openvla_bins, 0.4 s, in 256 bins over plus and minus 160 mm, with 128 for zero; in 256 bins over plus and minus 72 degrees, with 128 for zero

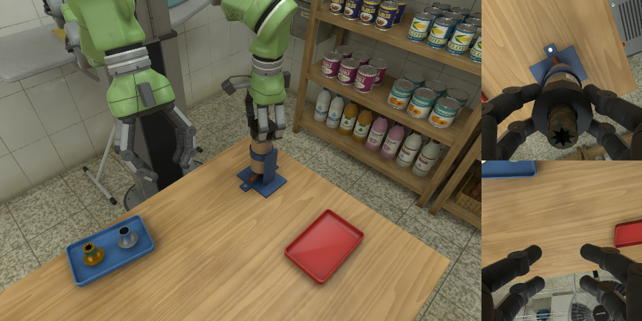R -122 7 527, 23 90 38, 85 -37 38, 38, tips 18 -27 146, 18 27 146, -18 27 146, -18 -27 146. L 50 -71 735, 0 71 70, -27 -68 68, 40, tips 19 28 146, 18 -27 146, -18 -27 146, -18 28 146. Base. Camera 625, 0 -71 -70

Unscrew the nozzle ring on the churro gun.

128 128 128 128 128 128 77 128 128 128 128 128 128 128 128 128 128 128 128 128 126 128 128 69 70 50 128 129 128 128 128 128 128 127 128 129 129 129 128 128 128
